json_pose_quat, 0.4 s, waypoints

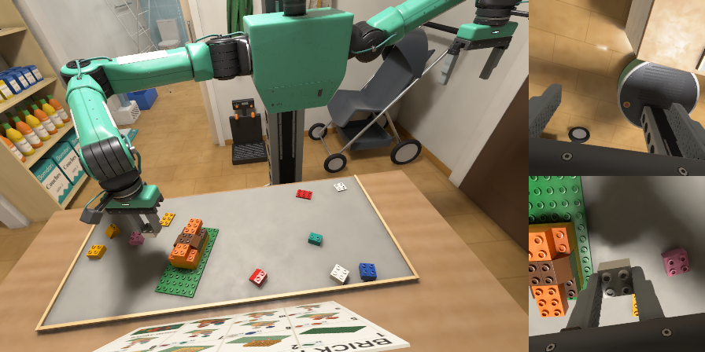R 532 -497 104, 1 1 -100, -22 -97 -1, 30. L 397 368 321, 0 0 -100, 0 -100 0, 110. Base. Camera 954 -251 567, -76 9 -65, 17 98 -7
{"right": {"position": [0.532, -0.497, 0.104], "rotation": [0.005, -0.994, 0.112, -0.007], "gripper": 0.030}, "left": {"position": [0.397, 0.368, 0.321], "rotation": [0.000, -1.000, 0.000, 0.001], "gripper": 0.110}, "base": [0.000, 0.000, 0.000]}

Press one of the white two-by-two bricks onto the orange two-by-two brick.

{"right": {"position": [0.581, -0.438, 0.123], "rotation": [0.004, -0.987, 0.159, -0.003], "gripper": 0.018}, "left": {"position": [0.398, 0.369, 0.320]}}
